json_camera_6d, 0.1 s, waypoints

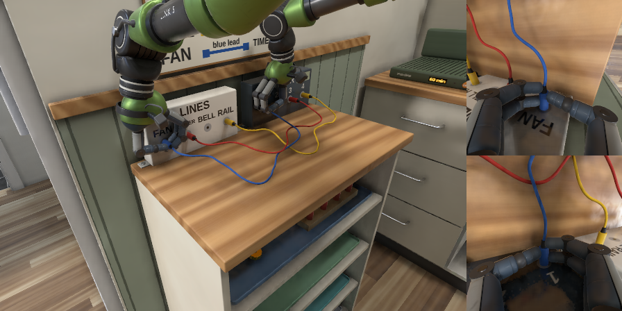R 92 -115 775, -29 93 24, -67 -1 -74, 5, tips 0 -12 126, 12 9 130, -12 11 131. L -136 -16 620, 32 64 70, -75 63 -22, 5, tips 0 11 126, 12 -10 129, -12 -12 131. Base. Camera 332, -4 -87 -50
{"right": {"position": [0.092, -0.115, 0.775], "rotation": [0.685, 0.376, -0.624, -0.670, -0.010, -0.743], "gripper": 0.005, "thumb": [0.000, -0.012, 0.126], "index": [0.012, 0.009, 0.130], "middle": [-0.012, 0.011, 0.131]}, "left": {"position": [-0.136, -0.016, 0.620], "rotation": [0.581, 0.449, -0.679, -0.746, 0.627, -0.224], "gripper": 0.005, "thumb": [0.000, 0.011, 0.126], "index": [0.012, -0.010, 0.129], "middle": [-0.012, -0.012, 0.131]}, "base": [0.000, 0.000, 0.000]}

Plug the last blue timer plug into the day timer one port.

{"right": {"position": [0.093, -0.114, 0.773], "rotation": [0.684, 0.385, -0.620, -0.668, -0.011, -0.744], "gripper": 0.000, "thumb": [0.000, -0.001, 0.119], "index": [0.012, -0.002, 0.123], "middle": [-0.012, -0.002, 0.123]}, "left": {"position": [-0.135, -0.016, 0.618], "rotation": [0.581, 0.455, -0.675, -0.748, 0.625, -0.223], "gripper": 0.000, "thumb": [0.000, 0.000, 0.118], "index": [0.012, 0.000, 0.124], "middle": [-0.012, 0.001, 0.123]}, "base": [0.000, 0.000, 0.000]}
